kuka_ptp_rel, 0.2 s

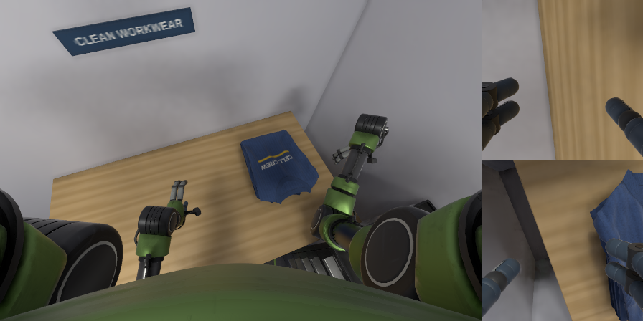R joints 26 13 102 -25 -95 -132, 487 -454 195, -3 15 -99, -16 97 16, 78, tips 0 -48 146, 12 47 146, -12 46 146. L joints -4 -45 146 -2 -90 6, 320 218 221, 79 3 -61, -61 -2 -79, 79, tips 0 49 146, 12 -47 146, -12 -47 147. Torso joints 733. Base. Head 0 62. Camera 96 -1 920, 47 0 -88, 0 -100 0

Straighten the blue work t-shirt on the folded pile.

R: PTP_REL {A1 -1.79, A2 -1.94, A3 1.47, A4 0.21, A5 0.22, A6 0.29}
R: GRIP(81.3)
R: SET_thumb({thumb_x 0.0, thumb_y -1.4, thumb_z 0.0})
L: GRIP(79.2)
